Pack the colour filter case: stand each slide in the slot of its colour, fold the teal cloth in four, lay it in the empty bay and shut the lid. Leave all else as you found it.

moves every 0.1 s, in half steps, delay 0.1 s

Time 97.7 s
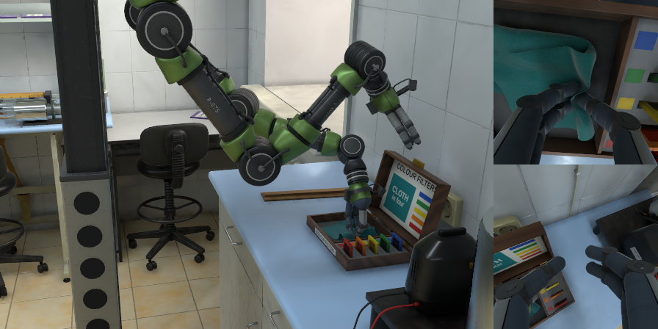C519 R601599589553580473487476404025t500478645i512520647m488520647e506608577 L580679625500600500526500403000t500508645i512495647m488496647e494597661

L496494502t500513501i500486501m500485500
L497490500t500507502i500493501m500492501
L497478498t500506501i500494501m500493501
L497462493t500504500i500496500m500496500
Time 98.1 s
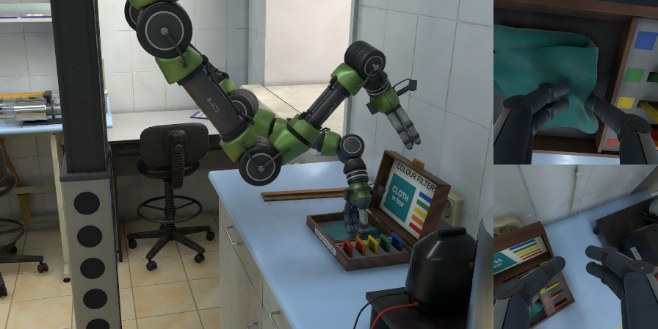C519 R601599589553580473487476404025t500478645i512520647m488520647e506608577 L579678625500600500526500404017t500518645i512484647m488484646e494597662

L499438492i500495500m500495500
R497498500 L502416494501500498500m500497500
R500498490 L520392499502504490500t500510500i500490500m500490500
R502498477 L541374507508508479500t500518500i500483500m500483500
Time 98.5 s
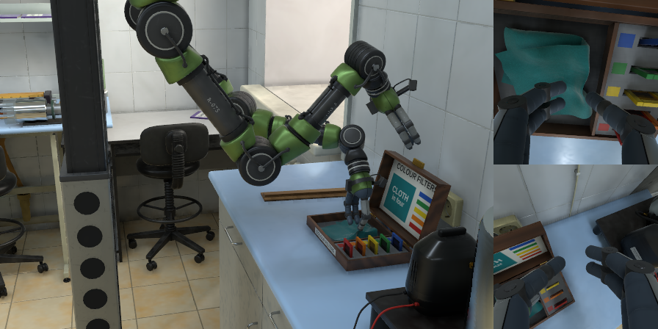C519 R601599589553580473487476404025t500478645i512520647m488520647e506608577 L580669624501600500526500403024t500521645i512480647m488480647e491599661

R505498469 L561368511510512468500t500517500i500483500m500483500
R505498465 L573368515513514460500
R504498466 L579372516515514457500
R504498466 L582374519517512455500
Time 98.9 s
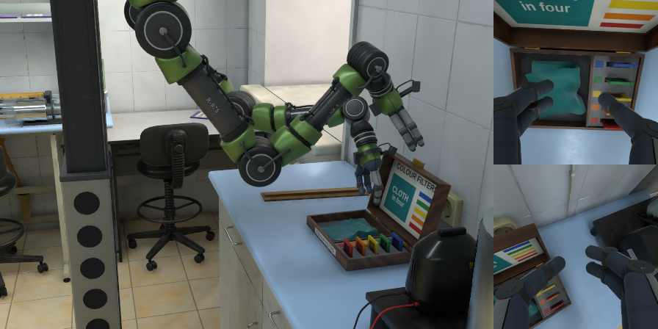C519 R602599584553580473487476404025t500478645i512520647m488520647e507608575 L590647625518598505520502402058t500538646i512463647m488463647e492598661

R503498475 L584376520517512455500
R501498484 L583384521515510454500
R500498490 L576408521513508460500
R500498493 L562440519512506469500
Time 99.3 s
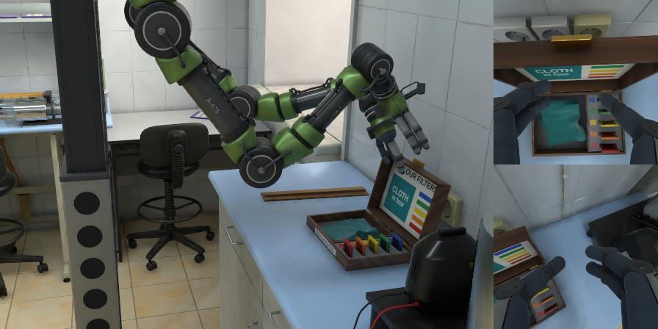C519 R603599579553580473487476404025t500478645i512520647m488520647e507608573 L606625629544589512514507401061t500540645i512461647m488461647e497594660

R499498492 L542472513508504481500
R499498492 L524496507506504492500
L509504504502502497500
hold
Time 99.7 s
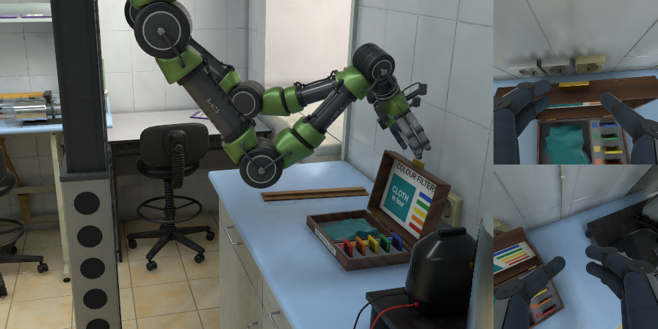C519 R604599577553580473487476404025t500478645i512520647m488520647e507608572 L616618631556581516512511401061t500540645i512461647m488461647e500590660

hold
L496500502
hold
hold
hold
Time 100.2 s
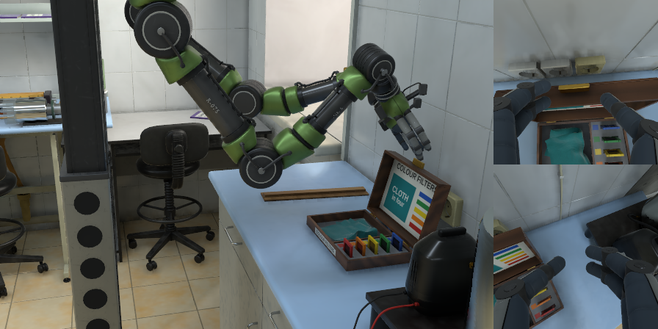C519 R604599576553580473487476404025t500478645i512520647m488520647e507608572 L616618631557581516512511401061t500540645i512461647m488461647e500590660

R498498503
R497498508
hold
hold
hold
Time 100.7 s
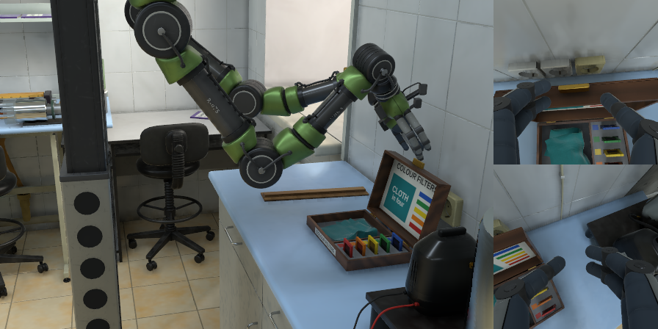C519 R604599577553580473487476404025t500478645i512520647m488520647e507608572 L616618631557581516512511401061t500540645i512461647m488461647e500590660

hold
L460518494496496512500t500493500i500507500m500507500
L426542487493492524500t500488500i500512500m500512500
L404574484489490536500t500488500i500512500m500512500
L404596484485488543500t500495500i500504500m500504500
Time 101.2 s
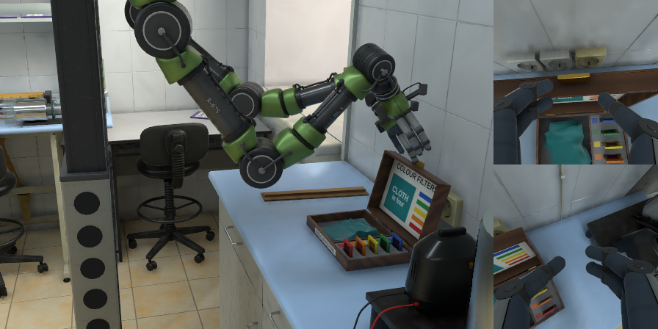C519 R604599577553580473487476404025t500478645i512520647m488520647e507608572 L611621630551585515513510401051t500534646i512466647m488466647e498592660

L409614487482488546500t500494499i500505499m500505499
L413620488482486546500t500497500i500504500m500504500
L416624490485486546500t500495499i500505499m500504499
L419620490485486543500t500489497i500510498m500509498
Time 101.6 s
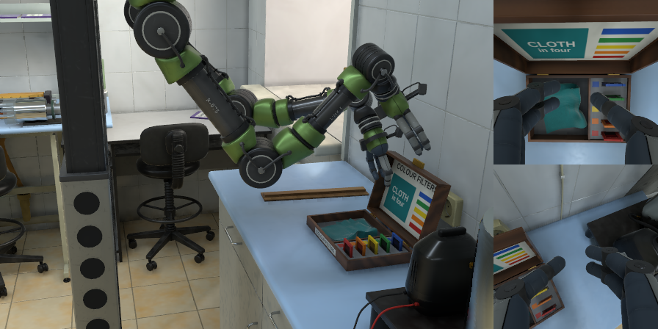C519 R603599577553580473487476404025t500478645i512520647m488520647e507608572 L594641627526596509518505402035t500526645i512474647m488474646e493598661

L431604493488488535500t500498500i500502500m500502500
L447582495490490525500t500492498i500506499m500506499
L470554498495494514500t500505502i500497501m500498501
L483534500497496508500m500498501
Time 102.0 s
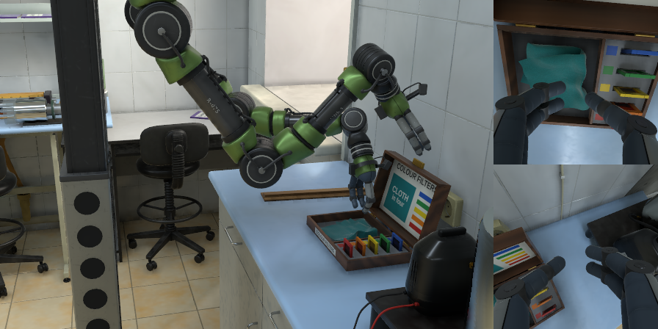C519 R604599577553580473487476404025t500478645i512520647m488520647e507608572 L582660625503600503525502403024t500520644i512480646m488479646e491600662

hold
L496504502
hold
hold
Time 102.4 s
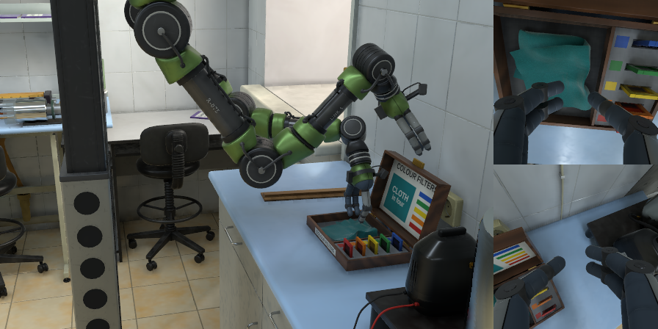C519 R604599577553580473487476404025t500478645i512520647m488520647e507608572 L580665625499600502527502404030t500524646i512477646m488477647e491599662

L497524500
L499550502501502498500
L499566502
L499560502
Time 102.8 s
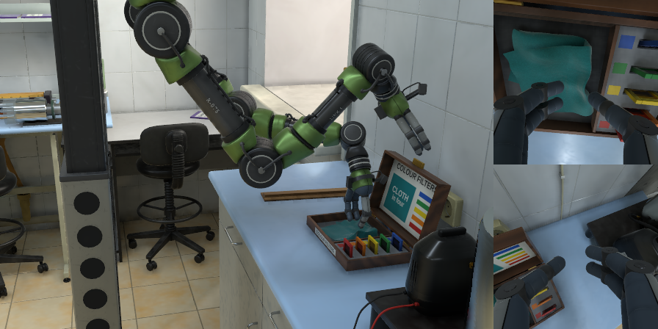C519 R603599577553580473487476404025t500478645i512520647m488520647e507608572 L580670625500600502526502404030t500524646i512477646m488477647e492599661

L497546500
L497528500t500496500i500504500m500504500
L496516502t500495500i500505500m500505500
L496506502t500495500m500505500
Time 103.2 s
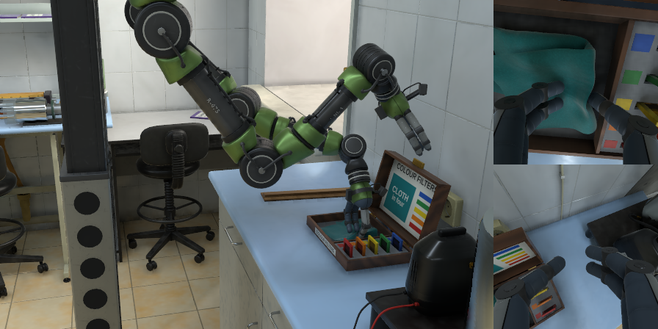C519 R604599577553580473487476404025t500478645i512520647m488520647e507608572 L580679625500600502526502403027t500523646i512479646m488479647e495596661

Lt500495500i500505500m500505500
Lt500495500i500505500m500505500
L496498502t500495500i500505500m500505500
Lt500495500i500505500m500505500
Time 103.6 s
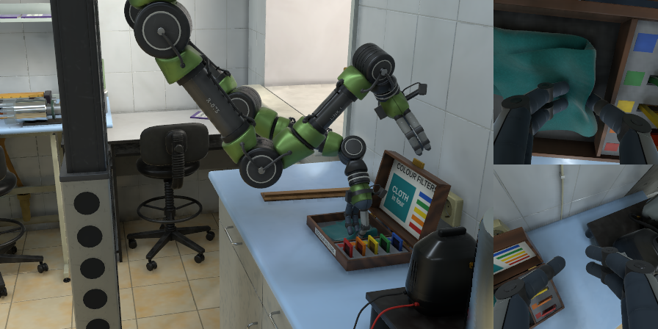C519 R604599577553580473487476404025t500478645i512520647m488520647e507608572 L580679625500600502526502403015t500516646i512484647m488485647e496595661

Lt500495500i500505500m500505500
Lt500495500i500505500m500505500
Lt500495500i500505500m500505500
Lt500495500i500505500m500505500
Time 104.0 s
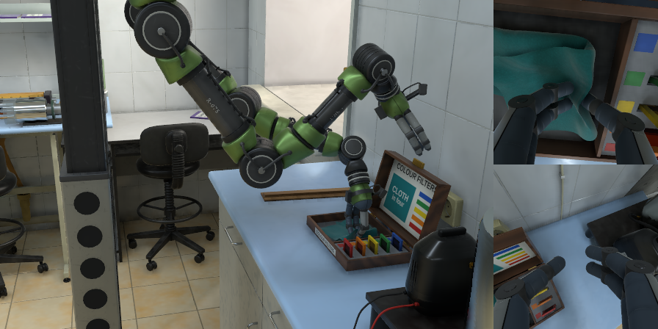C519 R604599577553580473487476404025t500478645i512520647m488520647e507608572 L580679625500600502526502403004t500511646i512490647m488490647e495595661

Lt500494500i500505500m500505500
Lt500494500i500505500m500506500
Lt500493499i500506499m500507499
Lt500498499i500508499m500508499
L496498502t500491496i500507497m500508497
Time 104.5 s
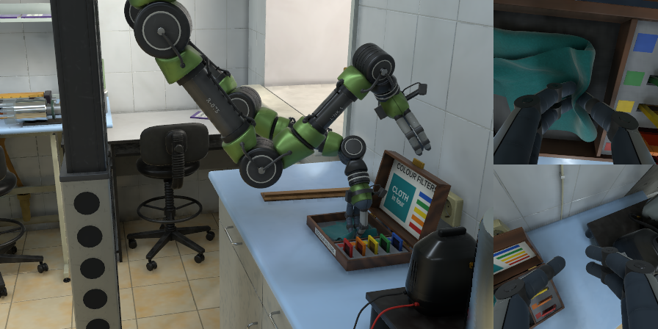C519 R604599577553580473487476404025t500478645i512520647m488520647e507608572 L580679625500600502526502403000t500508647i512492648m488492649e495595661

L497496500t500484492i500512494m500513493
L496492502t500476487i500517491m500518490
L497484500t500475487i500518491m500519490
L496472502
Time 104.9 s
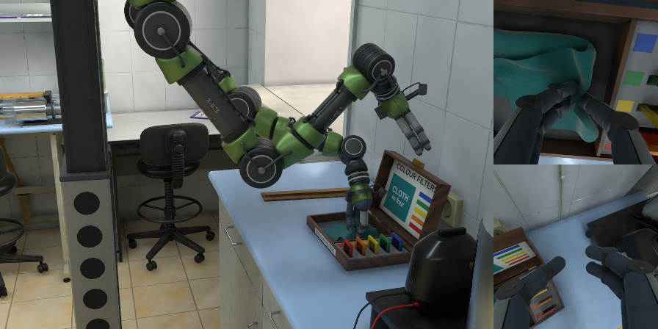C519 R604599577553580473487476404025t500478645i512520647m488520647e507608572 L580679625500600502526502403000t500507646i512494647m488494647e495595661

L496458502t500478488
L494452501
L496454502
L497468500
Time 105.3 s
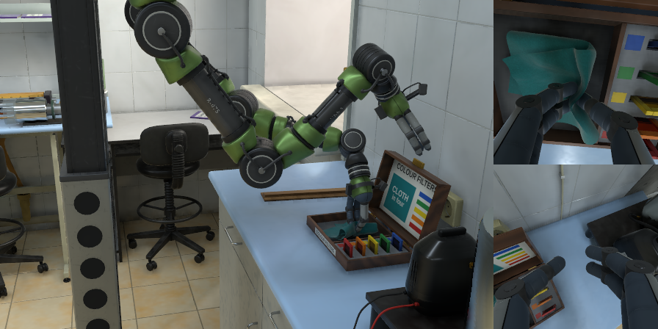C519 R604599577553580473487476404025t500478645i512520647m488520647e507608572 L580673625500600502526502403000t500506646i512494647m488494647e493598661

hold
hold
hold
L497478500497500500500
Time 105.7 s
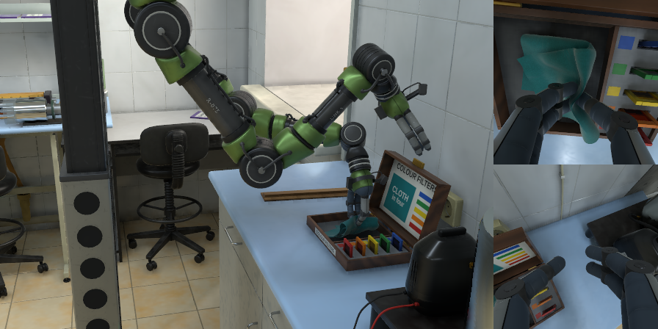C519 R604599577553580473487476404025t500478645i512520647m488520647e507608572 L580669625500600502526502403000t500506646i512494647m488494647e492599661

L496454499496500499500
L496420502488500496500
L496396502477500494500
L499384492470500491500
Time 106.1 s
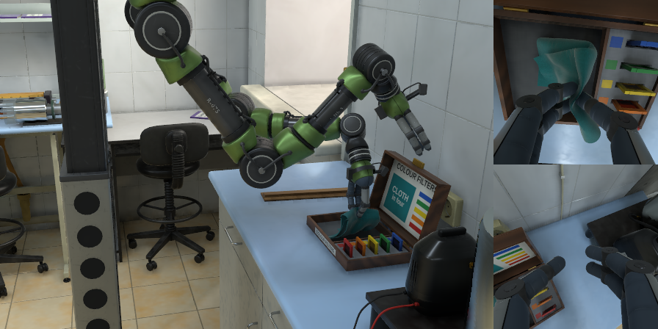C519 R604599577553580473487476404025t500478645i512520647m488520647e507608572 L580660624501600498526497404000t500506646i512494647m488494647e491600662

L502388472465500490500
L510418441467502491500
L515454415472502495500
L515484420481500496500
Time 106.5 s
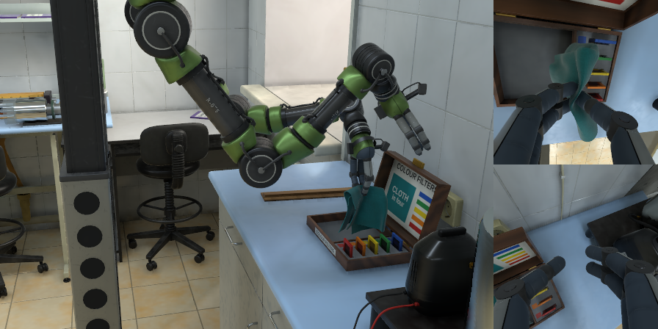C519 R603599577553580473487476404025t500478645i512520647m488520647e507608572 L582643618507597478525477406000t500506646i512494647m488494647e488602665

L511502442
L503506471
L500502490498500499500
hold
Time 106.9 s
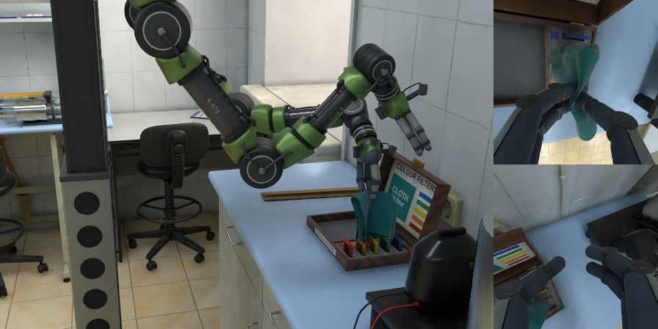C519 R604599577553580473487476404025t500478645i512520647m488520647e507608572 L584643607508596472525471408000t500506646i512494647m488494647e491600661

hold
hold
hold
hold
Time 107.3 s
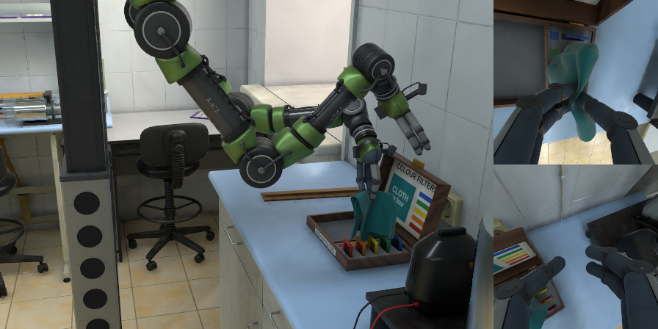C519 R604599577553580473487476404025t500478645i512520647m488520647e507608572 L584643607508596472525471408000t500506646i512494647m488494647e491600661

hold
L496498502
hold
hold
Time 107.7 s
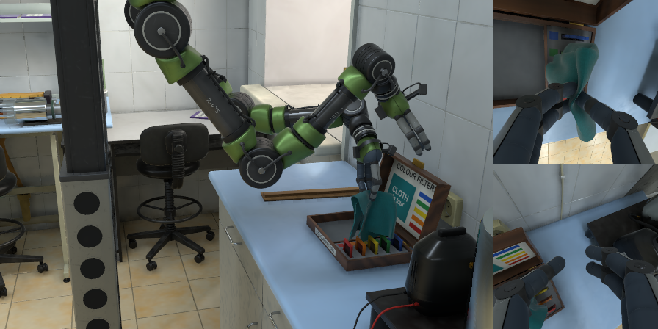C519 R604599577553580473487476404025t500478645i512520647m488520647e507608572 L584643607508596472525471408000t500506646i512494647m488494647e491600661

hold
hold
hold
hold
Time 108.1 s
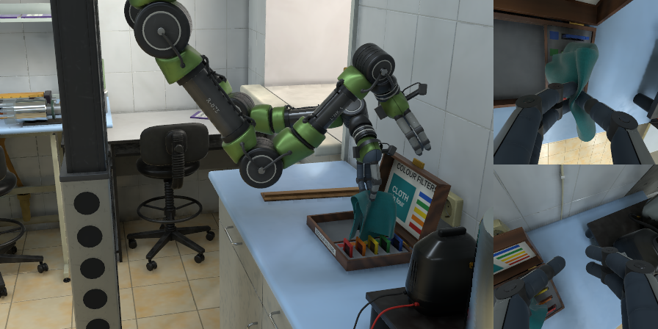C519 R604599577553580473487476404025t500478645i512520647m488520647e507608572 L584643607508596472525471408000t500506646i512494647m488494647e491600661

hold
hold
hold
hold
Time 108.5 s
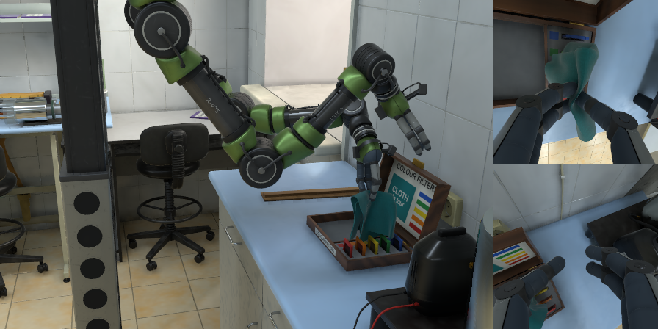C519 R604599577553580473487476404025t500478645i512520647m488520647e507608572 L584643607508596472525471408000t500506646i512494647m488494647e491600661

hold
L490516525
L486536548
L480556567
L478564570
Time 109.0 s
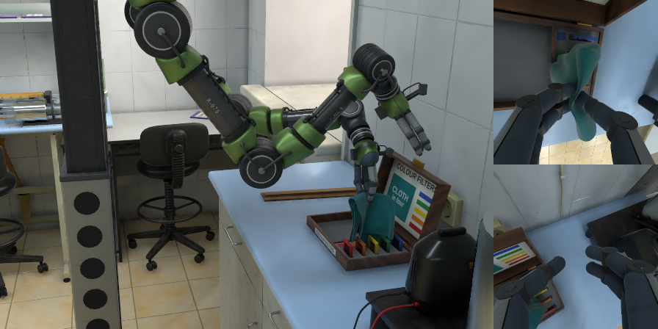C519 R604599577553580473487476404025t500478645i512520647m488520647e507608572 L583647612508596472525471408000t500506646i512494647m488494647e490601663

L478570573504500501500
L478572573512500504500
L478570573521500505500
L478568573529500508500
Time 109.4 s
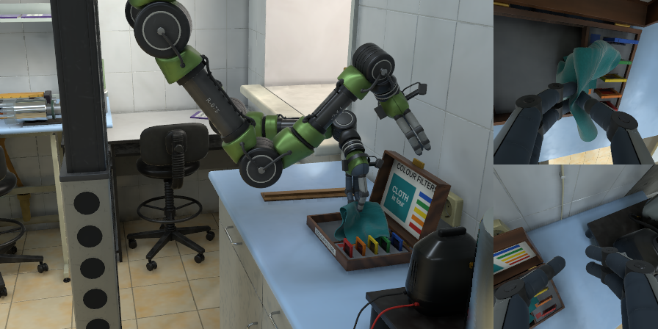C519 R604599577553580473487476404025t500478645i512520647m488520647e507608572 L579659625507597475525475407000t500506646i512494647m488494647e485605668

L478568570531500507500
L479566568531500507500
L481560562525500506500
L485548553518500505500
